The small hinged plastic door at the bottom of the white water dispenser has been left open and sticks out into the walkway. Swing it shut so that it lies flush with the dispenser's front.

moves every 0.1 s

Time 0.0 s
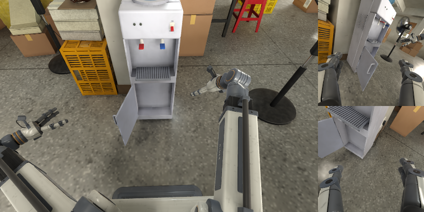C550 R558644401480573566580474553126t500425646i512574647m488574647e563603338 L383656365569507572570468436126t500575645i512426647m488426647e362646308

R500499500 L500499500t500499500i500501500m500501500
L502502504500501501500t500491500i500509500m500509500
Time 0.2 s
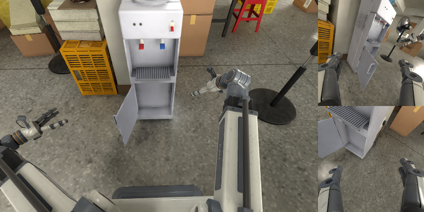C550 R558644401480573566580474553126t500425646i512574647m488574647e563603338 L383656365569507572570468436126t500574646i512427647m488427647e362646308

L505508510499501503500t500488500i500512500m500512500
L509516519498502506500t500489500i500511500m500511500
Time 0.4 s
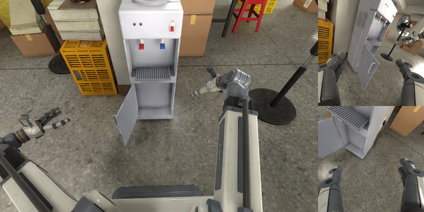C550 R558644401480573566580474553126t500425646i512574647m488574647e563603338 L385659368570510571570470435113t500566646i512436647m488436647e362647311

L512522527497503508500t500491500i500511500m500511500
L514528534496504510500t500493500i500511500m500511500
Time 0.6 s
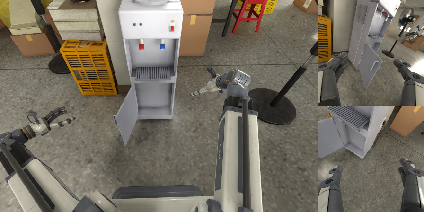C550 R558644401480573566581474553126t500425646i512574647m488574647e563603338 L388664374571516569570473434103t500561646i512441647m488441647e363648316

L516531538495504511500t500494500i500511500m500511500
L517532540495504512500t500494500i500511500m500511500
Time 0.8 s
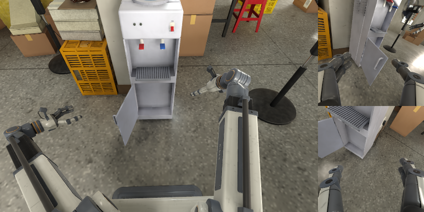C550 R558644401480573566581474553126t500425646i512574647m488574647e563603338 L391672382571524566570476433092t500557646i512448647m488448647e365650325

L518533540496504512500t500494500i500511500m500511500
L519533539496504512500t500493500i500511500m500511500
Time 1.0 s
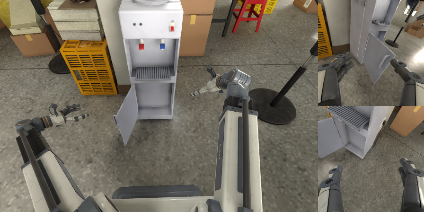C550 R558644401480573566581474553126t500425646i512574647m488574647e563603338 L395679391571532563570480431082t500554646i512454647m488454647e368653334

L520533538495504513500t500492500i500511500m500511500
L520533538495504513500t500491500i500512500m500512500
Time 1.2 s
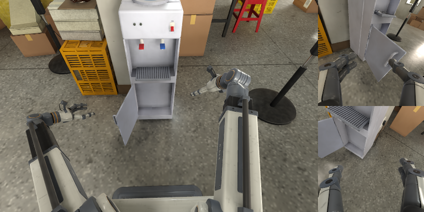C550 R558644401480573566581474553126t500425646i512574647m488574647e563603338 L399687399570541559569484429072t500549646i512460647m488460647e371655343

L521533538496504512500t500491500i500512500m500512500
L523533536496504512500t500491500i500512500m500512500
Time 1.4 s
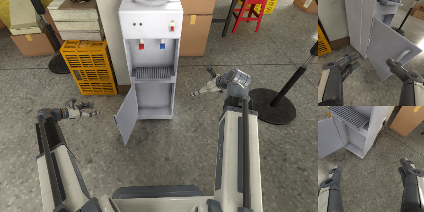C550 R558644401480573565581474553126t500425646i512574647m488574647e563603338 L404694407568548555568488427059t500544646i512467647m488467647e376658352

L526533535495504512500t500491500i500513500m500513500
L528533533495504512500t500489500i500513500m500513500
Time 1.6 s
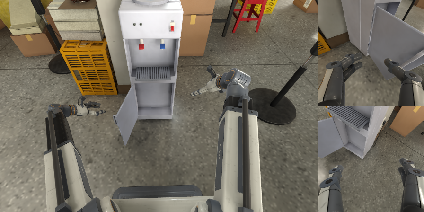C550 R558644401480573565581474553126t500425646i512574647m488574647e563603338 L409702415565556551566491426047t500539646i512474647m488474647e381660361

L531532530496504512500t500488500i500506500m500506500
L533529523496504512500t500487500i500505500m500505500
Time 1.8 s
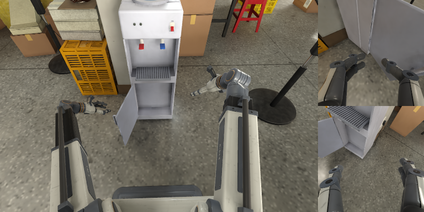C550 R558644401480573565581474553126t500425646i512574647m488574647e563603338 L416709421562563548564494424035t500531646i512479647m488479647e388663369

L535525515496503511500t500487500
L535518505497503509500t500496499i500505499m500505499
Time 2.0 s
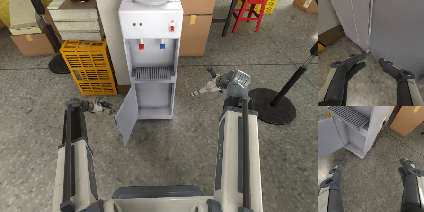C550 R558644401480573565581474553126t500425646i512574647m488574647e563603338 L423714423558569544563497422026t500524646i512481647m488481647e396665374

L533511497498503508500t500488495i500511496m500511496
L530504490498501506500t500495499i500503499m500503499
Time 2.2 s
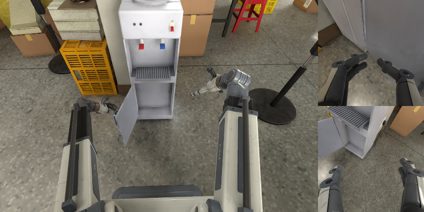C550 R558644401480573565581474553126t500425646i512574647m488574647e563603338 L430717422555572542562499421016t500520644i512486645m488486645e404665375

L527500486498499504500t500497501i500498501m500498501
L526499484499496502500t500502502
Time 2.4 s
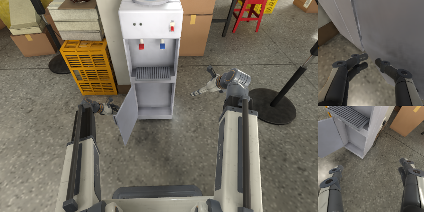C550 R558644401480573565581474553126t500425646i512574647m488574647e563603338 L435717419553574542563500422017t500518645i512484646m488484646e410664372

L529499483500494501500i500496501m500496501
L532499484500492500500
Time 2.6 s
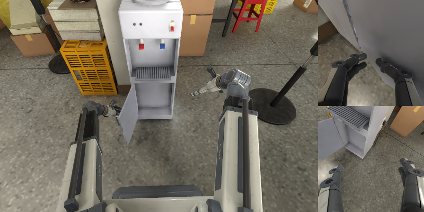C550 R558644401480573565581474553126t500425646i512574647m488574647e563603338 L442717415550574545567500425020t500520645i512482647m488482647e417664367

L535498486500491500500
L537498490501491500500
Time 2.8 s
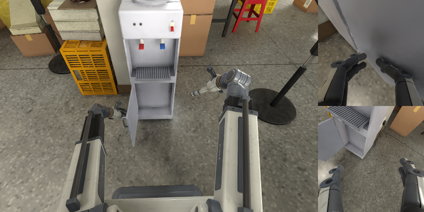C550 R558644401480573565581474553126t500425646i512574647m488574647e563603338 L449717413547574548572500430021t500520645i512482647m488482647e424663362

L539499493501491500500
L539499497500490500500
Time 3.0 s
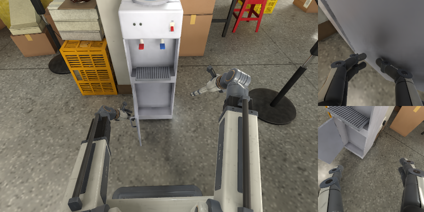C550 R558644401480573565581474553126t500425646i512574647m488574647e563603338 L457717412544574552576500435021t500520645i512482647m488482647e433663358

L539499501500490500500
L538499505501491499500
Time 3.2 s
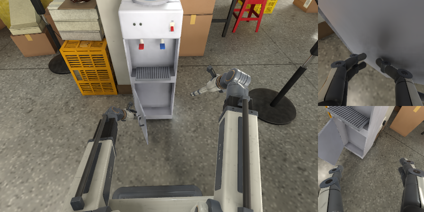C550 R558644401480573565581474553126t500425646i512574647m488574647e563603338 L466717412540574555581500441021t500520645i512482647m488482647e442663356

L537499508501491499500
L536499512500491500500
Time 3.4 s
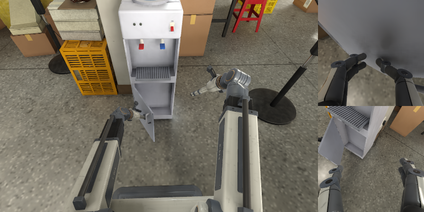C550 R558644401480573565581474553126t500425646i512574647m488574647e563603338 L473717414537573557585500447021t500520645i512482647m488482647e450663356

L535498516500491500500
L534498519501491500500
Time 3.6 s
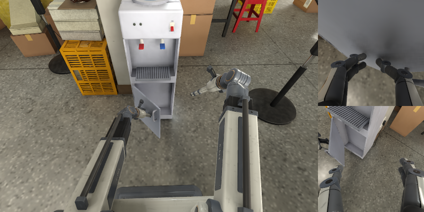C550 R558644401480573565581474553126t500425646i512574647m488574647e563603338 L479717417534573559587500451021t500520645i512482647m488482647e458663358

L532499521501490500500
L529499523501490500500
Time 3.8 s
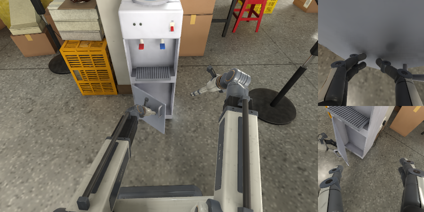C550 R558644401480573565581474553126t500425646i512574647m488574647e563603338 L486717422529573562590500457021t500520645i512482647m488482647e465664361

L525499524501490500500
L522499523501491500500
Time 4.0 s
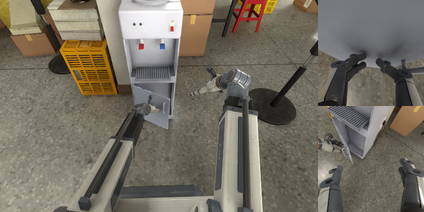C550 R558644401480573565581474553126t500425646i512574647m488574647e563603338 L492717428524573565594500465021t500520645i512482647m488482647e472664365

L518499522501491500500
L515498522500492500500
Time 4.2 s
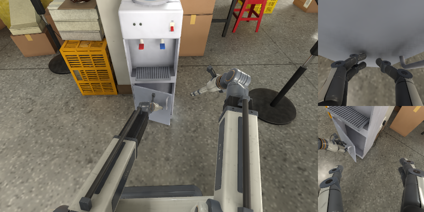C550 R558644401480573565581474553126t500425646i512574647m488574647e563603338 L495717432521572566595500470021t500520645i512482647m488482647e478665368

L512498520500493500500
L509498518501494500500
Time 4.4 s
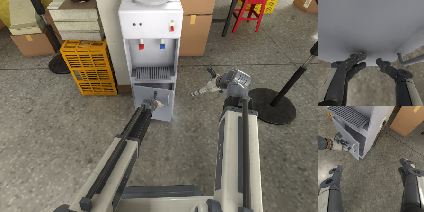C550 R558644401480573565581474553126t500425646i512574647m488574647e563603338 L498717437517572567597500476021t500520645i512482647m488482647e482665373

L507499516501495500500
L506499514500496500500
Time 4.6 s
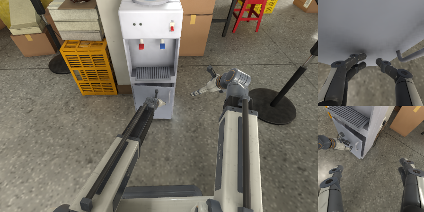C550 R558644401480573565581474553126t500425646i512574647m488574647e563603338 L500717440515572568598500479021t500520645i512482647m488482647e485665375

L504499511500497500500
L502499506
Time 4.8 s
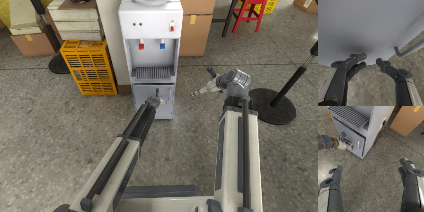C550 R558644401480573565581474553126t500425646i512574647m488574647e563603338 L500717443513572568598500481021t500520645i512482647m488482647e486665378

L501498502
L500498500
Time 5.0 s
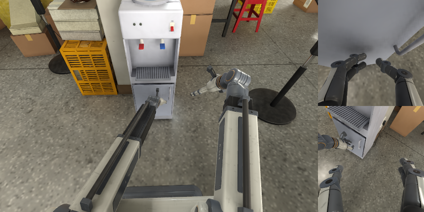C550 R558644401480573565581474553126t500425646i512574647m488574647e563603338 L501717443513572568598500481021t500520645i512482647m488482647e487665378

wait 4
L499498500
hold
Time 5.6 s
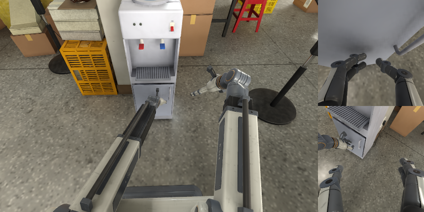C550 R558644401480573565581474553126t500425646i512574647m488574647e563603338 L500717443513572568598500481021t500520645i512482647m488482647e487665378

hold
L500497497t500501500i500499500m500499500
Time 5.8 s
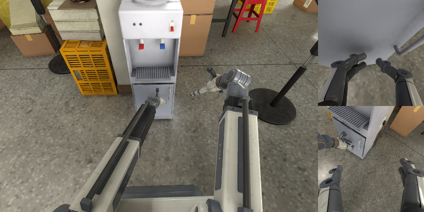C550 R558644401480573565581474553126t500425646i512574647m488574647e563603338 L500717443513572568598500481021t500520645i512482647m488482647e487665379

L497496489t500509500i500490500m500490500
L494494479499499500500t500518500i500482500m500482500
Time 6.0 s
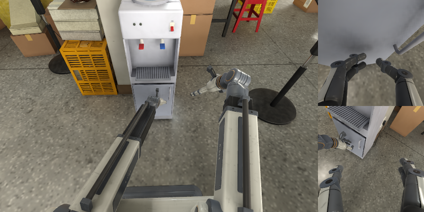C550 R558644401480573565581474553126t500425646i512574647m488574647e563603338 L500716441513572568598500481024t500521645i512480647m488480647e486665377

L491489468t500525500i500475500m500475500
L489484460498500500500t500527500i500472500m500472500
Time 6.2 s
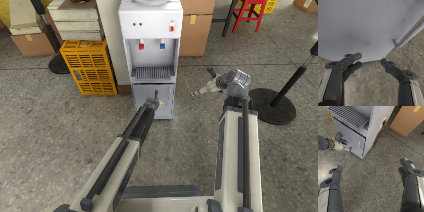C550 R558644401480573565581474553126t500425646i512574647m488574647e563603338 L498715435513573568598500482050t500535646i512467647m488467647e485662371

L488480457t500527500i500471500m500471500
L488477458498500501500t500529500i500476500m500476500
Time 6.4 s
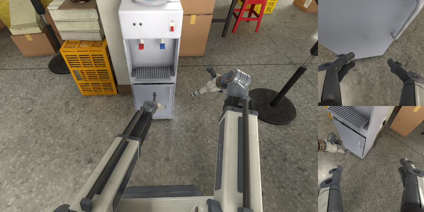C550 R558644401480573565581474553126t500425646i512574647m488574647e563603338 L495711426513574566598500481084t500551646i512450647m488450647e482658362

L490477462498500501500i500477500m500477500
L491479468498500500500t500513500i500485499
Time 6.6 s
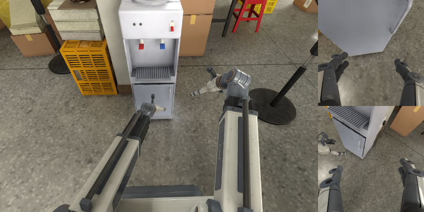C550 R558644401480573566581474553126t500425646i512574647m488574647e563603338 L493706417512575565598500481116t500568646i512435647m488435647e480653354

L493484477t500506500i500491499m500491499
L496489485499500500500t500505499m500497499
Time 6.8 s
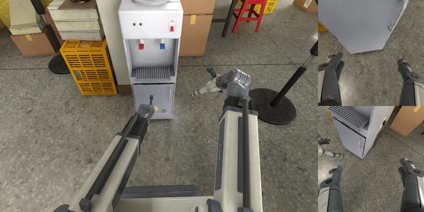C550 R558644401480573566581474553126t500425646i512574647m488574647e563603338 L492703413512575565598500481126t500572646i512428647m488428647e478650349

L498494493t500503500
Li500499500
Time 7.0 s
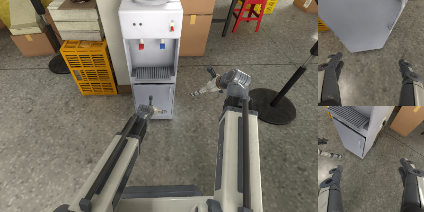C550 R558644401480573566581474553126t500425646i512574647m488574647e563603338 L491702410512575564598500481126t500575646i512427647m488427647e478649348

L500498500
Lt500499500
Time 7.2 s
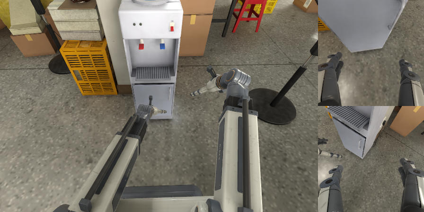C550 R558644401480573565581474553126t500425646i512574647m488574647e563603338 L491702410512575564598500481126t500576646i512426647m488426646e478649348

hold
hold
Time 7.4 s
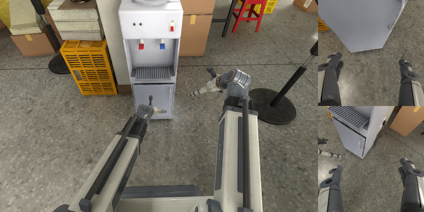C550 R558644401480573565581474553126t500425646i512574647m488574647e563603338 L491702410512576564598500481126t500575646i512426647m488426646e478648348

hold
hold
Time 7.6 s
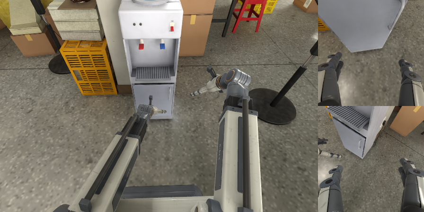C550 R558644401480573565581474553126t500425646i512574647m488574647e563603338 L491702410512575564598500481126t500575646i512426647m488426646e478648348

hold
hold
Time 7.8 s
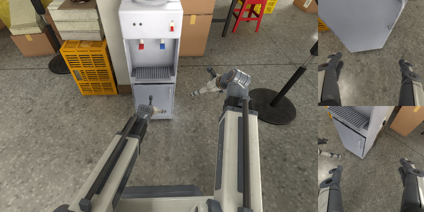C550 R558644401480573565581474553126t500425646i512574647m488574647e563603338 L491702410512575564598500481126t500575646i512426647m488426646e478648348

done
